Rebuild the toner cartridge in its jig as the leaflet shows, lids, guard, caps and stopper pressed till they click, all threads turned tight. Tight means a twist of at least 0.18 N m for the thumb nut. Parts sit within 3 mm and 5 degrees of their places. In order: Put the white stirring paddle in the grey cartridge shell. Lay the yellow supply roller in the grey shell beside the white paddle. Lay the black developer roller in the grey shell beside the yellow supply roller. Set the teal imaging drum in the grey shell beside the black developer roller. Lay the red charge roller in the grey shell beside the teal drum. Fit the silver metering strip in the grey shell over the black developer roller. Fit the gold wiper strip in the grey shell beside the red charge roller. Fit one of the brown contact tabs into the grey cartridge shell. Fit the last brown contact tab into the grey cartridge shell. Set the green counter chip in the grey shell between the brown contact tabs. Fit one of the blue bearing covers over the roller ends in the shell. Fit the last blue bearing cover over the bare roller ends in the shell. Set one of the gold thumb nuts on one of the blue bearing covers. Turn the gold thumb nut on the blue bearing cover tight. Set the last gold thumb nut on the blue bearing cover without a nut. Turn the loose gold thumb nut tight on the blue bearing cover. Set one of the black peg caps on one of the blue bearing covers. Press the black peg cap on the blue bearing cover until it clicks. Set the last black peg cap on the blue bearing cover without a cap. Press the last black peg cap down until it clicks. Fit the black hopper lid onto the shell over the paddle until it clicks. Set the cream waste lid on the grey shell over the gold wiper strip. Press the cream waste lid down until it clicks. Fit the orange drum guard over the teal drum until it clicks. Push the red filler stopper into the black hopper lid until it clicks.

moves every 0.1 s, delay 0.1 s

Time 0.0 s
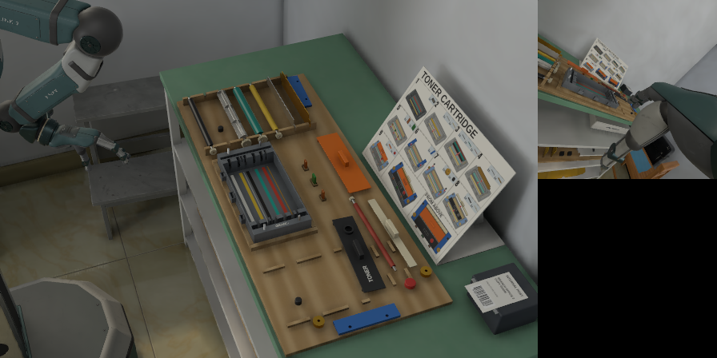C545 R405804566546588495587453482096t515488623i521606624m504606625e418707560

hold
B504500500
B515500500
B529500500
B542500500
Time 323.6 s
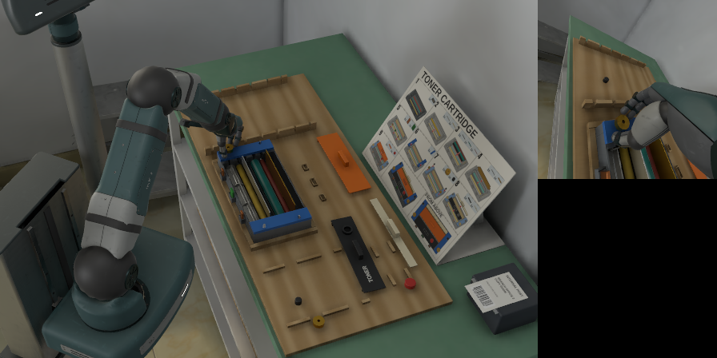C545 R476830608497600501537500593035t515521624i524572625m506572625e449715520

R498499500497487491500
R498499500498487491500
R498500500498487491500
R498500500499488491500
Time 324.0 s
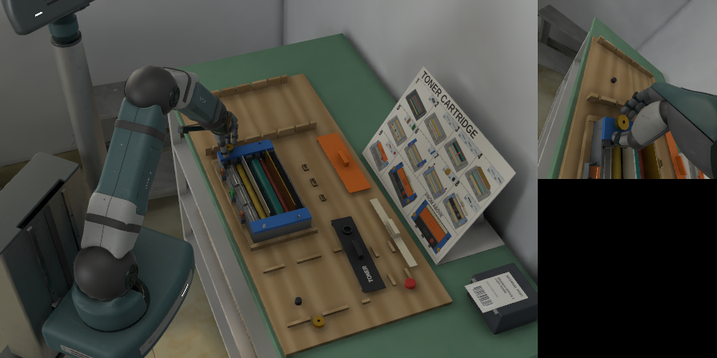C545 R476830608511599498518500598035t515521624i524572625m506572625e449715520

R498500500499488491500
R498500500499488491500
R498501499500489491500
R498500499500493494500
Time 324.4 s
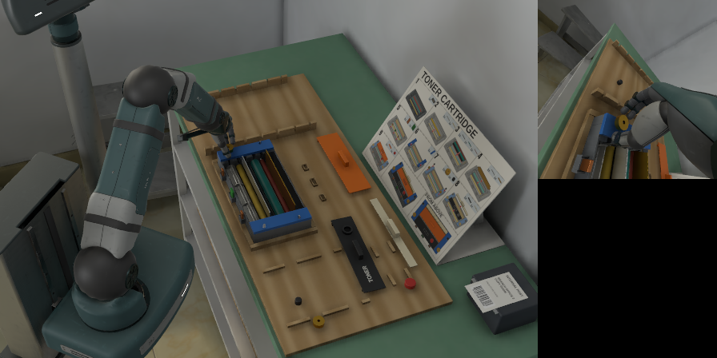C545 R475830608524597500500500600035t515521624i524572625m506572625e448714520

hold
R500500500500500500500
hold
Rt500508499i500497500m500497500
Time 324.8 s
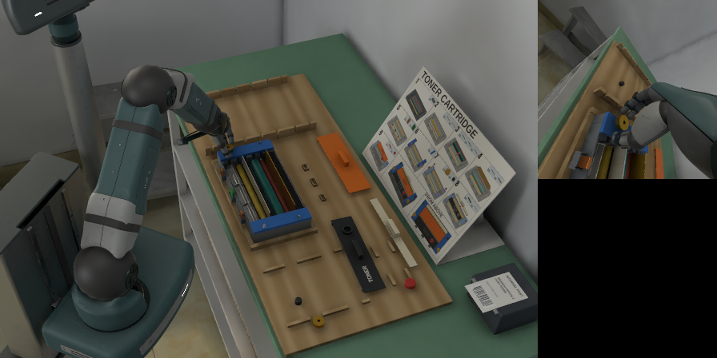C545 R475830608528596501496500600035t515521624i524572625m506572625e447714520

Rt500503500
Rt501510498i500495499m500495499
Rt500502500i500496500m500496500
Rt500502501m500496501
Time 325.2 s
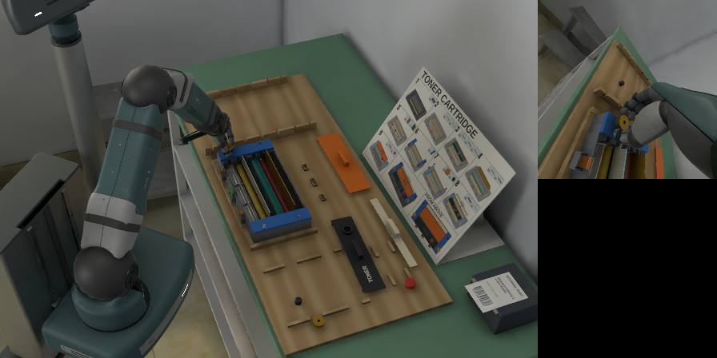C545 R475830608527596501496500600024t516528623i524568625m506568625e447714520

Rt499496501i500497501m500497501
Ri500496500m500495500
Ri500495500m500495500
Rt500501500i500499500m500499500
Rt501513497i499494498m500495497
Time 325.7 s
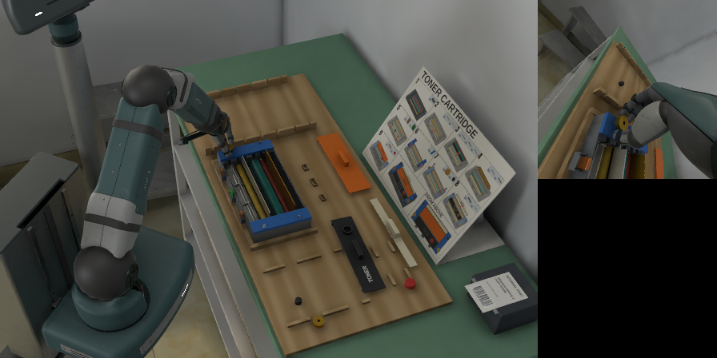C545 R475830608527596501496500600024t515525624i524564626m506563626e447714520

Rt502524493i498489496m500490495
Rt503528490i498485495m499487494
hold
Rt504527490i498485495m499487494
Rm500487494
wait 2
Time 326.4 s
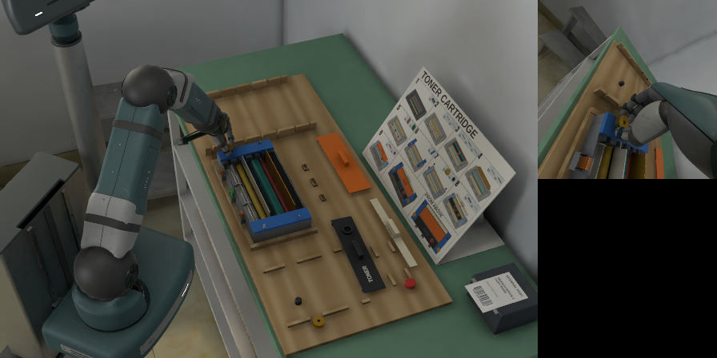C545 R475830608527596501496500600017t514530624i524563625m506561625e447714520

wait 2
R501499500500505504500
R502499500500511508500
R502499500501513510500t504520493i498488496m500490496
R502499500501514510500t505521493
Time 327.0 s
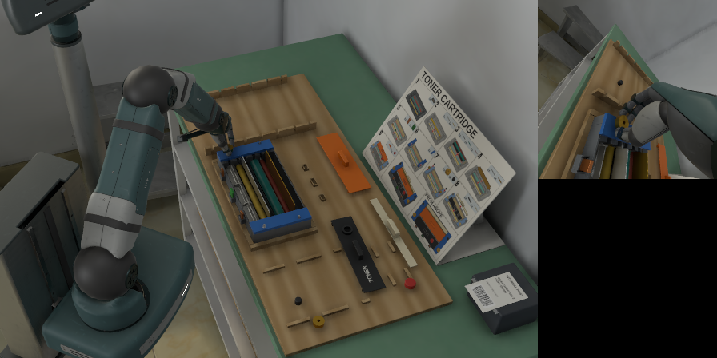C545 R475830608522598499504500600017t514530624i524563625m506562625e448714521

R503499499501514510500t506525491i497487496m499488495
R503499499502514510500t508528489i497486495m499486494
R503499499503515510500
R503499498503515510500t511528489
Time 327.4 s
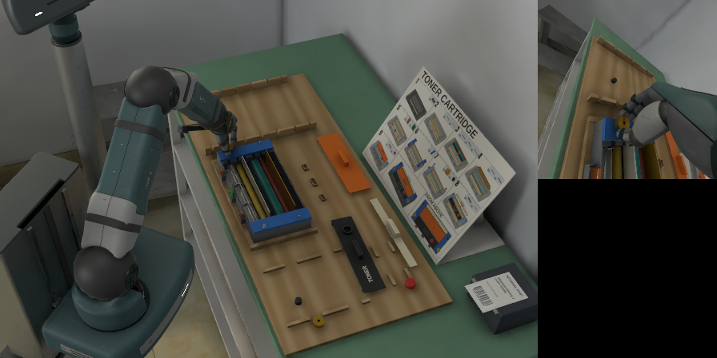C545 R475830608508600498521500598017t511530624i524562625m506562625e449715520

R503499498503514509500
R503500498504514509500
R503500498505515509500t513528489
R503500498505514509500
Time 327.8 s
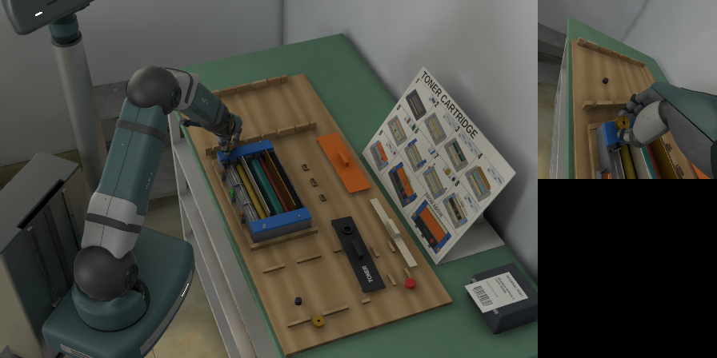C545 R476830608493600504544500590016t509530623i525561625m507563625e449715520

R502500498503508505500t514527490
R502500499501503502500
hold
hold
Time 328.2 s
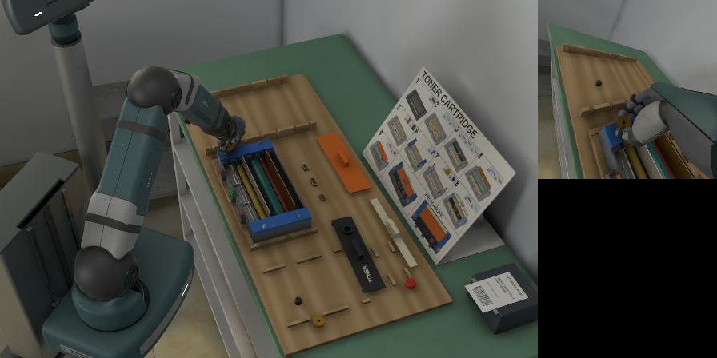C545 R476830608486598510554499584016t513530624i525561625m507563625e450714520

Rt507521493i497490496m499489496
Rt502507498i499496499m500496499
Rt500499500i500501500m500501500
Rt500497500i500503500m500503500
Rt501496500i500505500m500505500
Rt501491500i500511499m500511500
Ri499511499m500512500
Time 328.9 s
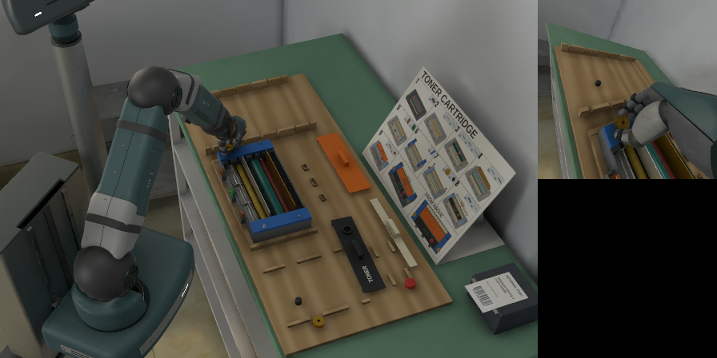C545 R476830608485598510555500584023t514527624i525565625m506565625e450714520

Rt501496500i499506500m500511500
Rm500507501
Ri499499501
Rm500501501
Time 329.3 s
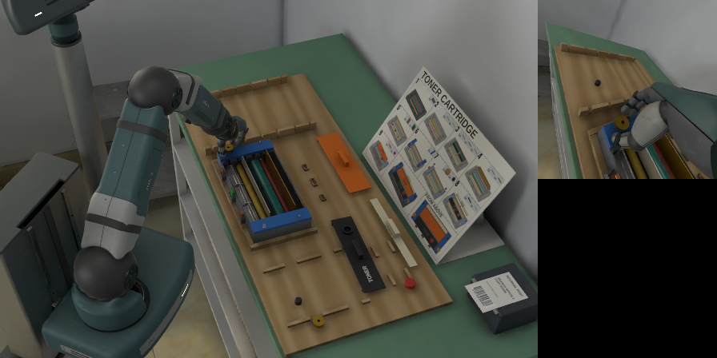C545 R476830607485598510555500583041t515520624i524575625m506577624e450714520

Rm500500501
Rm500499501
Rm500498500
Rt500497501i500505501m500493499
Rt500487502i497515502m499478487
Rt500476501i495524500m499472471
Rt500474499i493525497m500475456
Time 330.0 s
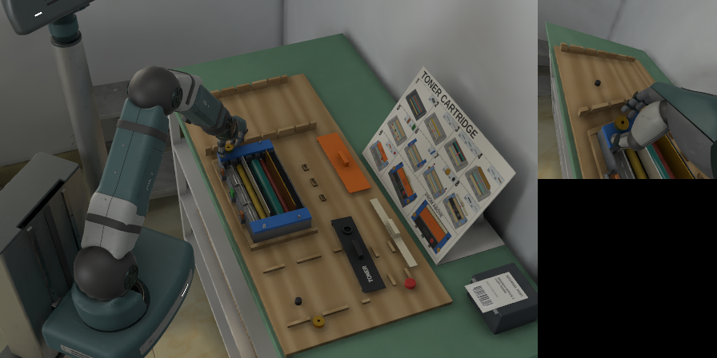C545 R476830607486598510555500583041t515518624i523577626m506573624e450714520

Rt500480497i494516496m501487465
Rm501497484
Ri499502499m500499494
Rm500499496
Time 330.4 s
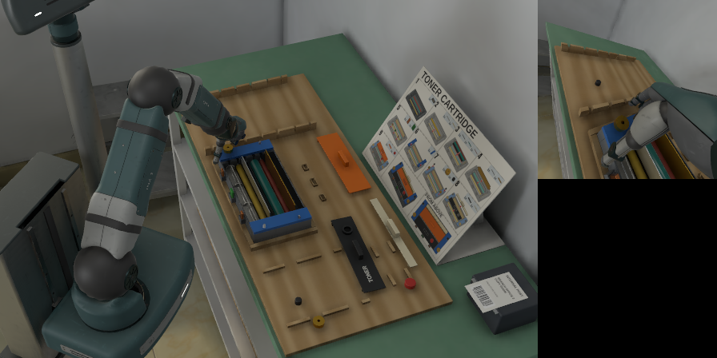C545 R476830607485598510555500583069t515489623i515602625m506544579e450714520

R500498498
R502492493
R506486485500501500500t501505502i500494501
R512488471499503499500t501512502i500488501
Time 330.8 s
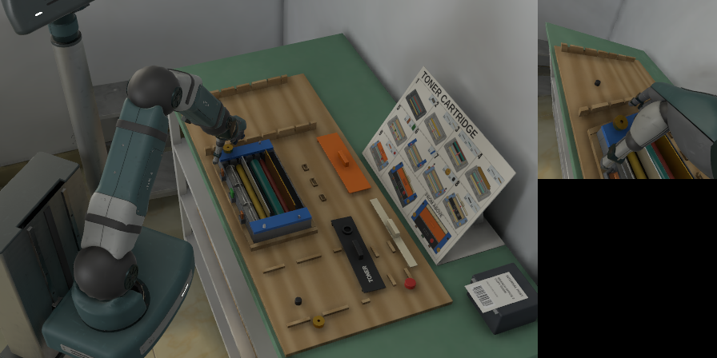C545 R476828606486598510555500583070t515488623i515603625m506543575e450713518

R518494459499504499500t500512501
R520498453499505499500t500511500i500494498
R520500452499505498500i500493499
R521501451498505498500t500506499i500490500
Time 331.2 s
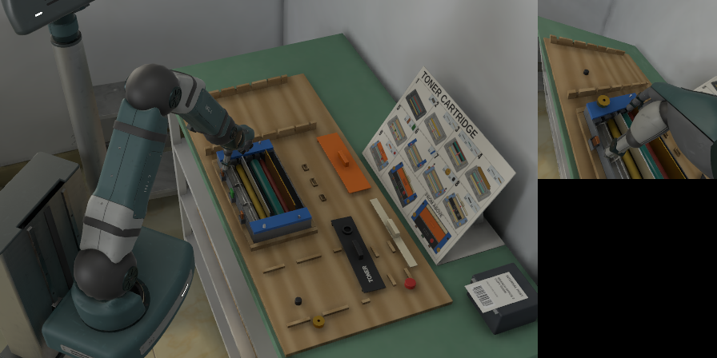C545 R483825591488599510560499580050t515501626i516590626m506543575e451706510

R522501451498506499500t500510500i500487500
R522501451498507499500t500511500i500490500
R521501451498507499500t500510500i500495500
R522501451498507498500t500499500
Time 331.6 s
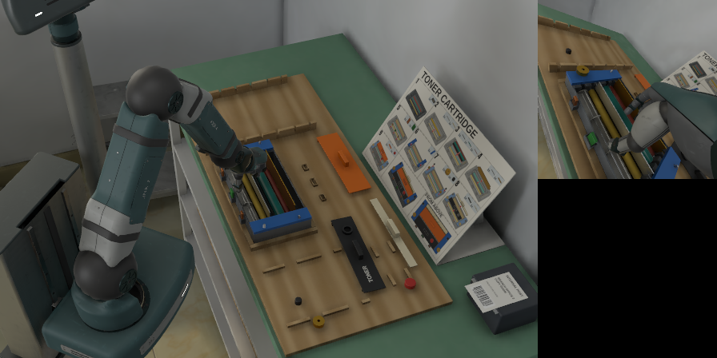C545 R491825570491599509567499574033t515511625i516576625m506543575e454700500

R522501451498508498500t500505499i500491498m500500498
R522501451498509499500t500503500i500499500m500501500
R522501451498509499500t500505500
R522502450498510499500t500504500i500498500m500500501
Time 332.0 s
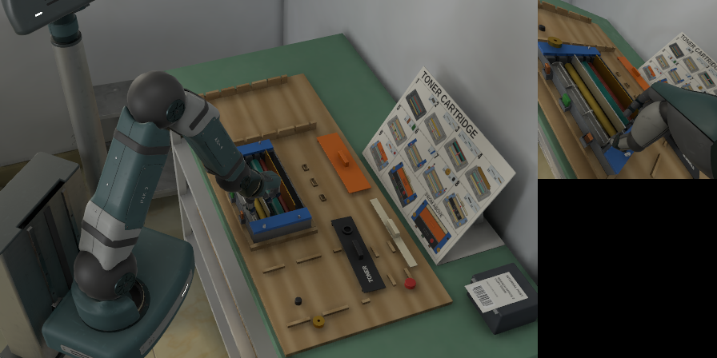C545 R500826550494599508575499566025t515517624i516570625m506543574e456697492

R523501450498510499500t501513498i501487497m500500497
R523501450498510499500t500501500i500501500m500499500
R523501450498511499500i499506501m500500501
R523501449498511499500
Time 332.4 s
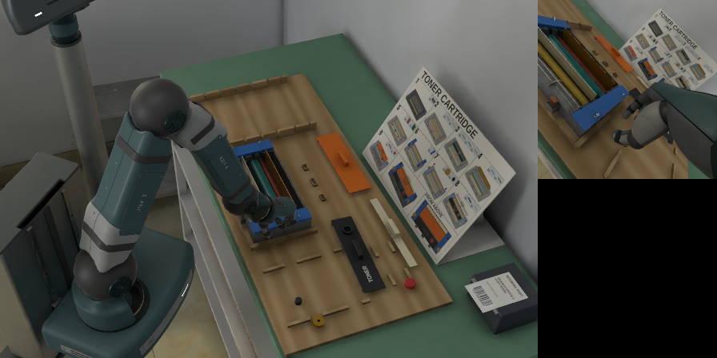C545 R509826529496600506584500554014t516525624i516566624m506543573e458695484

R523501449497511499500
R523501449497511499500
R523501449498512499500
R522501448498512499500
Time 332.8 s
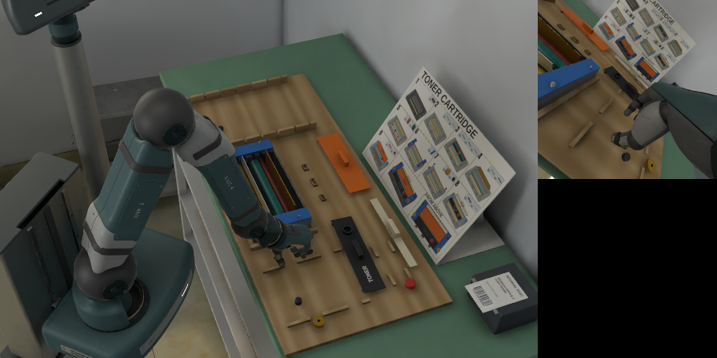C545 R517827511498600504591500541023t515520624i515574625m506543574e461694476

R522501449497512499500
R521502451498511500500
R519504456498510500500
R514508468498507499500
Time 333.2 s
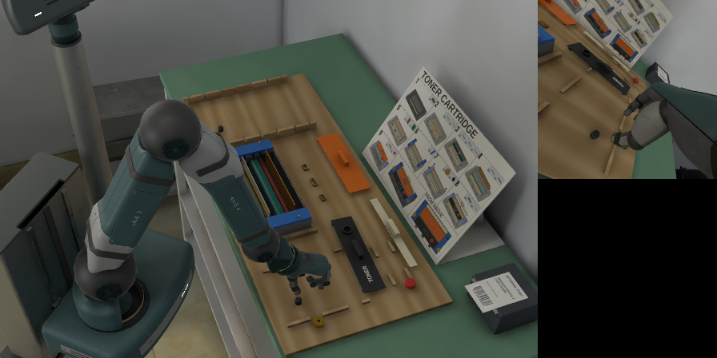C545 R526827489499600502597500523023t515520624i515574625m506544574e465694469

R508511481
R504508491499501500500
hold
hold
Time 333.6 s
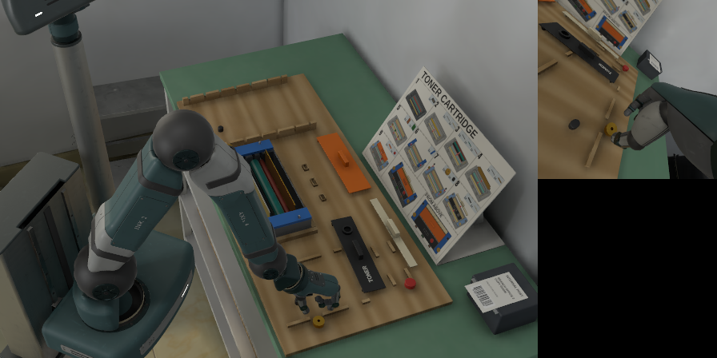C545 R530831480500600500599500516023t515520624i515574625m506544574e470697466

hold
hold
hold
R501513500
R502525500
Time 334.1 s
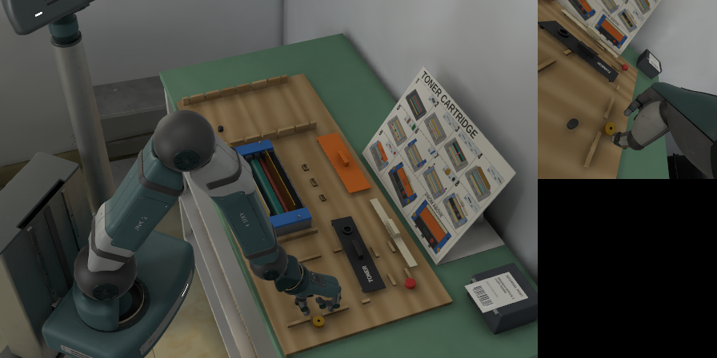C545 R530831480500600500599500516023t515520624i515574625m506544574e470697466

R502525500
R500517500500500499500t500507500i500494500
R499511500t500513500i500488500
R500508500t500507500i500493500
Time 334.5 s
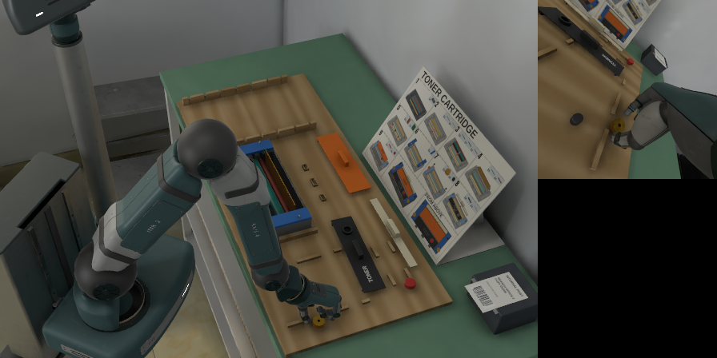C545 R531840480500600500599500516023t515520624i515574625m506544574e479703468

Rt500506499i501494499m500500499
R500501500t501509497i502491497m500500497
Rt501515495i502486495
Rm500500497
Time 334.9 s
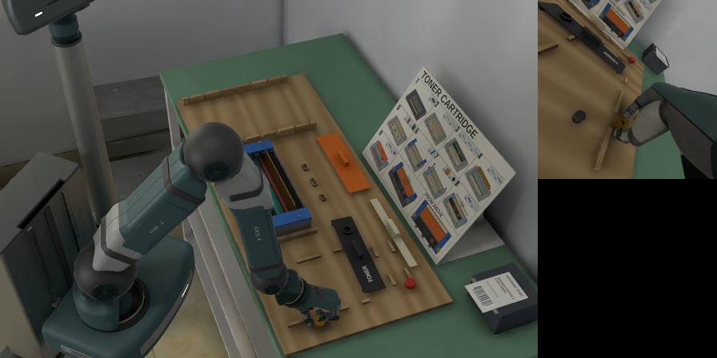C545 R531842480500600500599500516011t515528624i516565625m506544574e481704468

Rt501515496i501487496m500500497
Rm500500497
Rm500500497
hold
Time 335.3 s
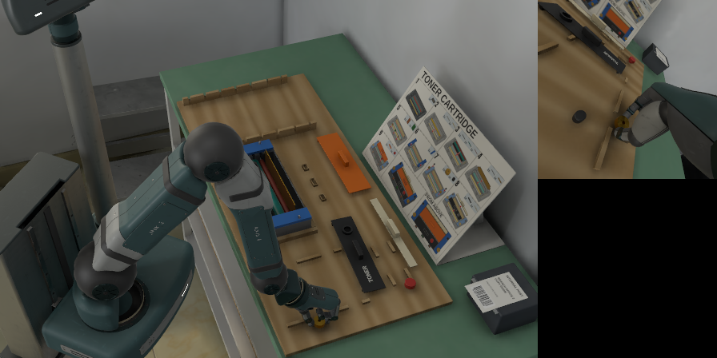C545 R531842480501600500599499516009t515530624i515564625m506544569e481704468

Rm500500497
hold
Rt502514496m500500497
hold
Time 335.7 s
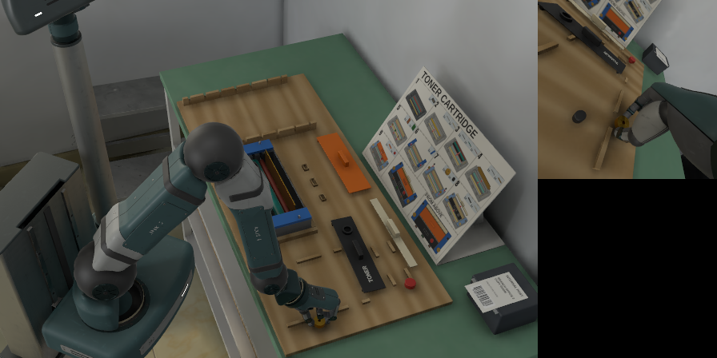C545 R531842480501600500599500516009t515530624i515565625m506544565e481704468

R500499500m500501498
R500495500
R499490501
R496486506500498500500
R492486514500496500500
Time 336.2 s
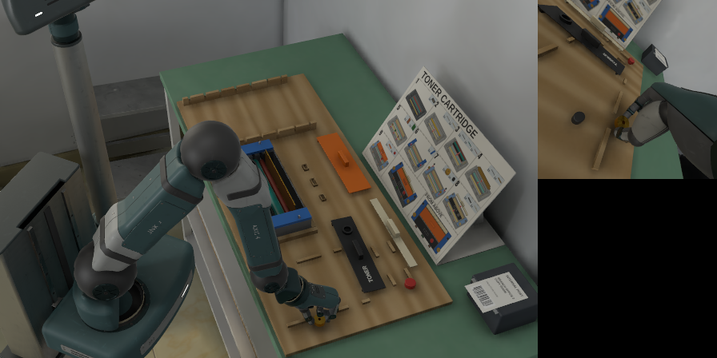C545 R531840480501600500599499516010t515530624i515565625m506545563e479703468

R487487526500492500500
R482487538500489500500
R478488544500487500500
R477488546500486500500
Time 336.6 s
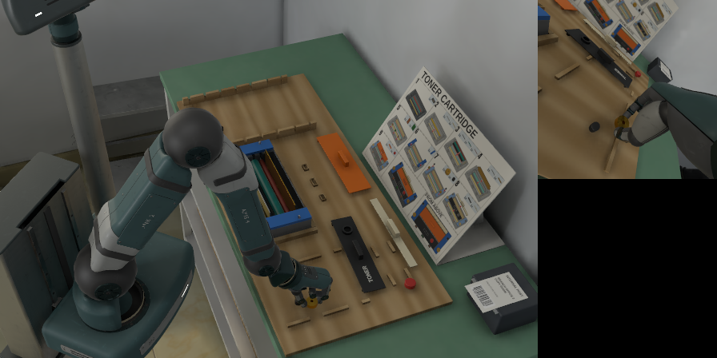C545 R526834490501600500596499527010t515530624i515565625m506545563e472698471

R477488546500486500500
R476488547501486501500
R476488548501486501500
R476488548501486500500
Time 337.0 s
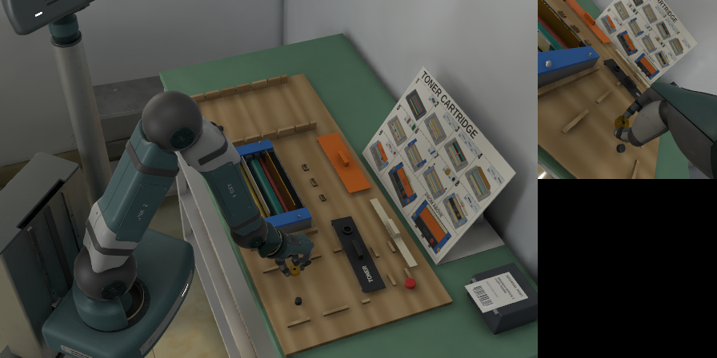C545 R517830506501600499590499544010t515530624i515565625m506545563e463695477

R476489547501486500500
R476489547500486500500
R477490545500487501500
R479493540501489501500
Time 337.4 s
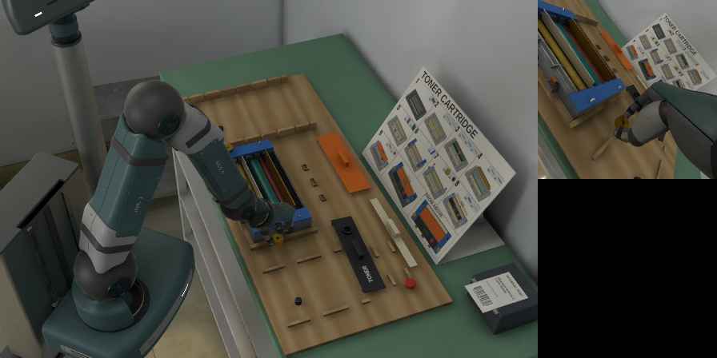C545 R507825527501600500577499564010t515530624i515565625m506545563e456693482

R484500529501493500500
R490507517501496500500
R495507508
hold
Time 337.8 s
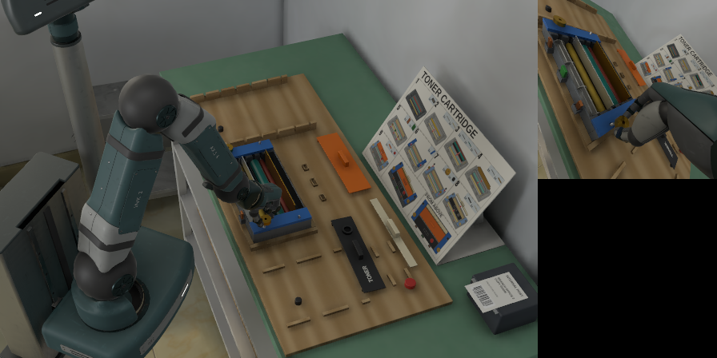C545 R501824539501600500569499572010t515530624i515565625m506545563e454694486

hold
hold
hold
hold
hold
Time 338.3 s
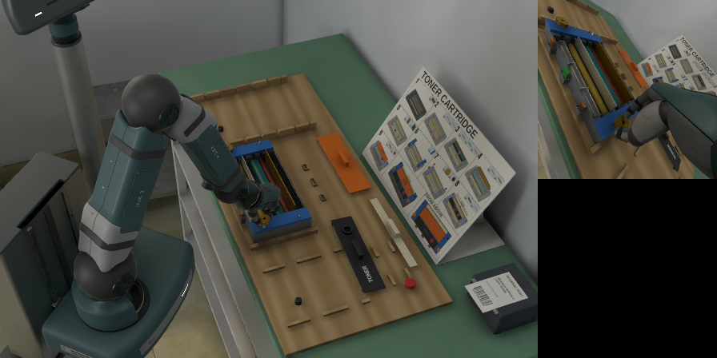C545 R500825540501600501569499572010t515530624i515565625m506545563e454694487

R500500500
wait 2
R499500500
R499502500501501501500
R499504501501502501500
R500504501501502501500
R500504500
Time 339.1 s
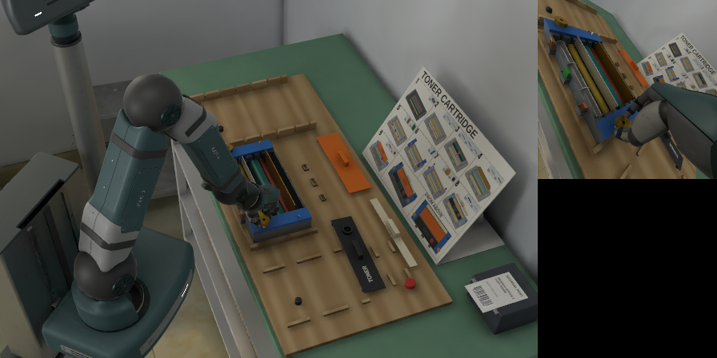C545 R500826540500600501570499571010t515530624i515565625m506545563e455695488

R500504500
R500504500
R500505499
R500505500
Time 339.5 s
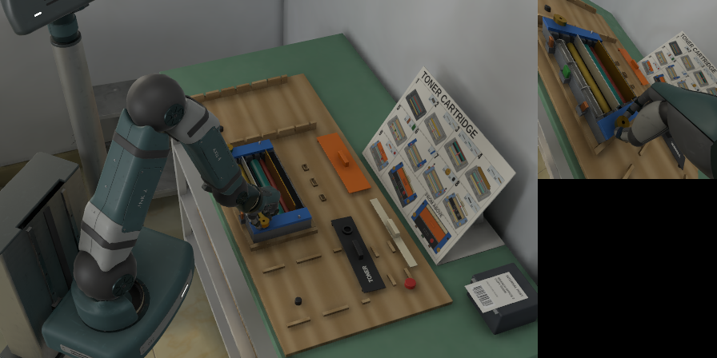C545 R500828540499600502571499570010t516530624i515565625m506545563e456696489

hold
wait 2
Rt501515496i502486496m500500501
Rt500501499i500499499m500500502
Rt500495500i500505500m500500503
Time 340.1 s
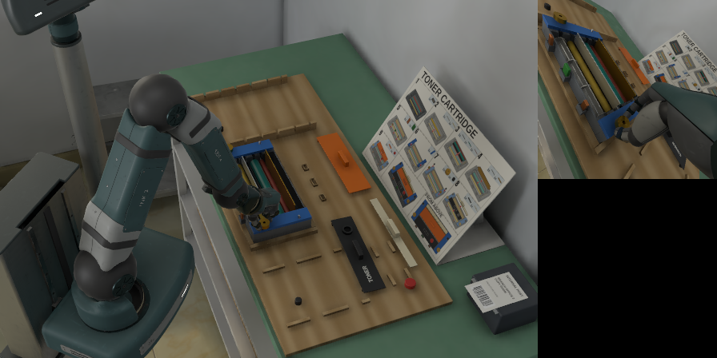C545 R500829540499600502571499570010t515530624i515565625m506545564e457696490

Rt496496500i504504500
Rt491499500i510501500m500500502
Rt486504500i513496500m500500502
Rt487507500i512493500
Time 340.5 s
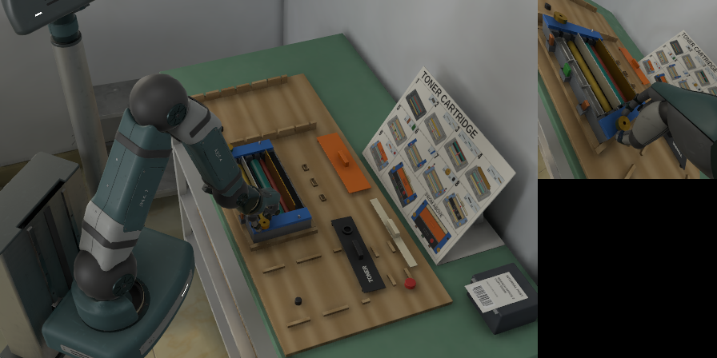C545 R500829541499600502571499570015t511526624i520568625m506545567e457696490

Rt494509500i505492500m500500502
Rt504512499i497488498
Rt512516498i493485495
Rt515511499i494488496m500500501
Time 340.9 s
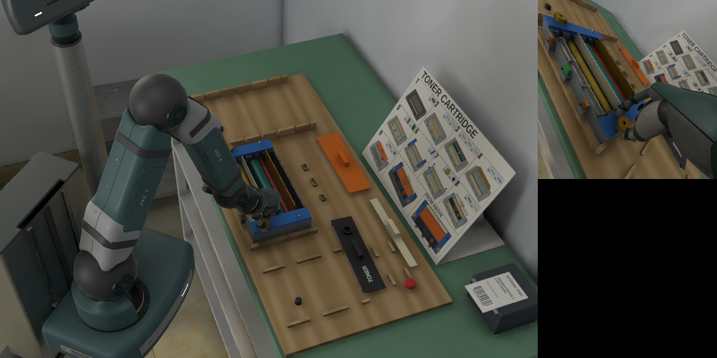C545 R500829540499600502571499570001t501535624i529558625m506545569e457696490

Ri494489496
R500500500t514511498
Rt514512497i494489495
Rt514513496i494488495
